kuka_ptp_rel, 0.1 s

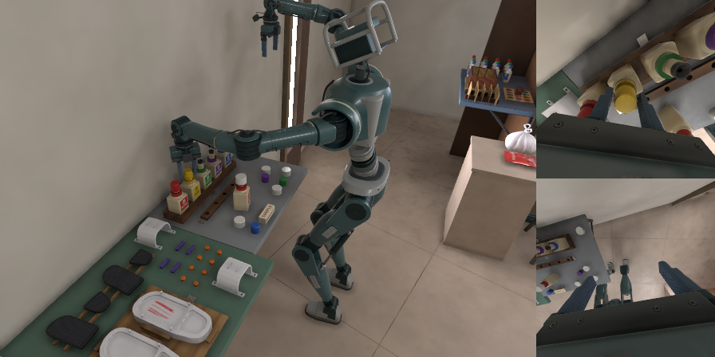R joints 141 27 -128 64 -46 102 -153, 505 -237 463, 0 0 -100, 0 -100 0, 110. L joints 87 49 -91 62 -90 86 149, 565 401 147, 1 -1 -100, -70 -72 0, 43. Torso joints 409. Base. Camera -225 1368 985, 34 -74 -58, -91 -42 1

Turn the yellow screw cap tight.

L: PTP_REL {A1 -0.01, A2 -0.04, A3 0.03, A4 -0.03, A5 -0.04, A6 0.03, A7 1.39}
L: GRIP(5.9)
